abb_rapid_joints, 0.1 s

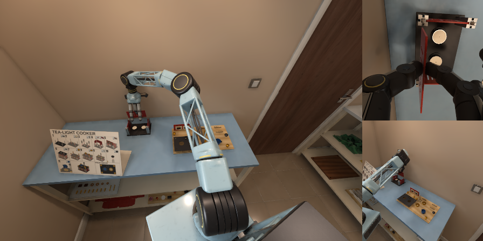R joints 20 68 59 61 -53 78 -127, 909 85 1044, -5 2 -100, -92 38 6, 0, tips 0 -10 175, 30 95 177, 0 10 177, -30 95 176. Torso joints 604. Base. Camera 13 165 1758, 63 -33 -70, -46 -89 0
MoveAbsJ [19.8,68.4,59.3,61.2,-52.7,78.1,-127.1], vmax, fine, tool0;
g_MoveTo 0.0;
Set_thumb [0.0,-10.3,175.1];
Set_index [30.3,94.6,176.5];
Set_middle [0.0,10.1,177.4];
Set_ring [-30.3,94.6,176.2];
Set_torso [603.5];
Set_base [0.0,0.0,0.0];

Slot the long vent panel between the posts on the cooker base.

MoveAbsJ [20.2,68.7,59.7,60.9,-52.0,78.5,-127.8], vmax, fine, tool0;
g_MoveTo 0.1;
Set_thumb [0.0,0.7,170.1];
Set_index [30.3,94.2,176.7];
Set_middle [0.0,-7.9,168.8];
Set_ring [-30.3,94.5,176.2];
Set_base [0.1,0.0,0.0];
